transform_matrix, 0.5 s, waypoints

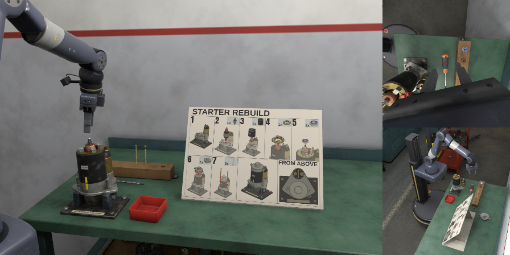R 535 57 212, 3 22 -98, 85 50 13, 46. Camera -300 -674 495, 88 38 -27, 39 -92 -2
matrix: -0.520 0.854 0.027 0.535 0.837 0.503 0.215 0.057 0.170 0.134 -0.976 0.212; gripper: 0.046

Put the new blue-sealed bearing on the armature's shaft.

matrix: -0.947 0.322 -0.009 0.602 0.321 0.945 0.064 0.114 0.029 0.057 -0.998 0.160
